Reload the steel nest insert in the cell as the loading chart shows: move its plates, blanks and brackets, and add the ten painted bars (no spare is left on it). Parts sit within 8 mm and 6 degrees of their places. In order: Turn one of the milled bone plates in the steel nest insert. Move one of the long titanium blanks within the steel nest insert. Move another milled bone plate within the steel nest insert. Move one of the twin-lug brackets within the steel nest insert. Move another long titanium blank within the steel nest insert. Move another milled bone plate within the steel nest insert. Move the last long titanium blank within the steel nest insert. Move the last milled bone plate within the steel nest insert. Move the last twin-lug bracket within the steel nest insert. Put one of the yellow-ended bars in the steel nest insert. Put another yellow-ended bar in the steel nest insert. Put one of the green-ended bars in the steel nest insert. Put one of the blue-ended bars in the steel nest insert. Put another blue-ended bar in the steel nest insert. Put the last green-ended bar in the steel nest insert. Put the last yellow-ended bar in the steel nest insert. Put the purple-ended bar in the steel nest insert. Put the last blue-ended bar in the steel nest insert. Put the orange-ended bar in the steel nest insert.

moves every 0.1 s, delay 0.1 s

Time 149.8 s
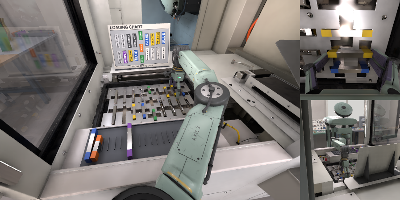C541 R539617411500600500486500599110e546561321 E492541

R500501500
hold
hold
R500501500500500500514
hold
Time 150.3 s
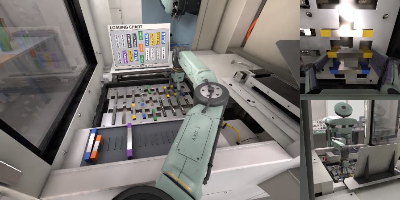C541 R539617411500600499486501599111e545561321 E492541

R500501500
hold
hold
hold
R500497500
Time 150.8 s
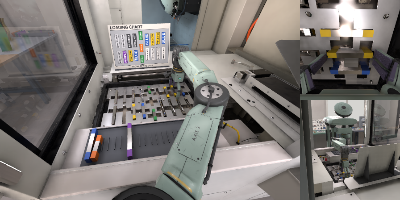C541 R539617411500600500486500599120e545561321 E492541

R500493500
R500488500
R500485500
R500487500
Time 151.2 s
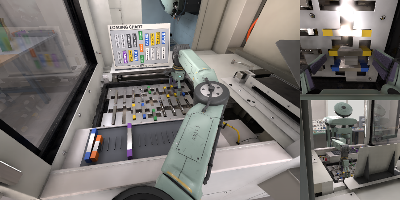C541 R539612411500600500486500599120e545559321 E492541

hold
hold
hold
R496493494500503500460
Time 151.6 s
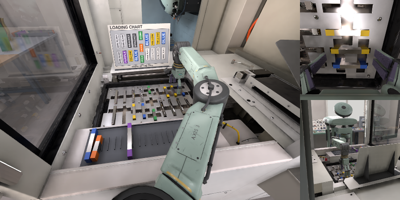C541 R539611411500600500486500599120e544559321 E492541

R492486486500506500460
R486480474501511500460
R481479465500516500500
R477478458499518501500
